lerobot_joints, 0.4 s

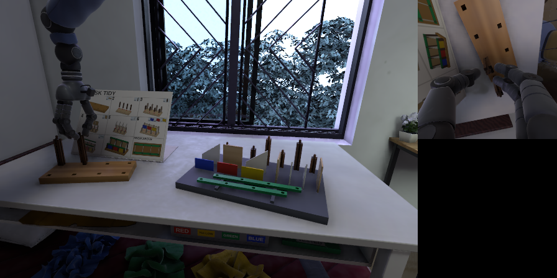R joints 103 11 -113 102 -69 12 0, 683 69 144, -8 -2 -100, -100 1 8, 27, tips 0 -26 177, 15 24 178, -15 24 178. Torso joints 727. Base. Camera 147 -626 367, 89 34 -31, 36 -93 1
{"j1.pos": 102.8, "j2.pos": 11.4, "j3.pos": -113.4, "j4.pos": 101.5, "j5.pos": -68.6, "j6.pos": 12.3, "j7.pos": -0.5, "grip.pos": 18, "thumb_x.pos": 0.0, "thumb_y.pos": -25.6, "thumb_z.pos": 176.8, "index_x.pos": 15.2, "index_y.pos": 24.0, "index_z.pos": 178.4, "middle_x.pos": -15.2, "middle_y.pos": 23.5, "middle_z.pos": 178.0, "t1.pos": 727.2, "forward.pos": 0.0, "left.pos": 0.0, "turn_left.pos": 0.0}

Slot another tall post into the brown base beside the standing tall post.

{"j1.pos": 105.5, "j2.pos": 12.5, "j3.pos": -112.7, "j4.pos": 107.8, "j5.pos": -68.1, "j6.pos": 7.2, "j7.pos": 4.5, "grip.pos": 18, "thumb_x.pos": 0.0, "thumb_y.pos": -26.0, "thumb_z.pos": 176.8, "index_x.pos": 15.2, "index_y.pos": 24.4, "index_z.pos": 178.4, "middle_x.pos": -15.2, "middle_y.pos": 23.7, "middle_z.pos": 178.0, "t1.pos": 726.8, "forward.pos": 0.0, "left.pos": 0.0, "turn_left.pos": 0.0}
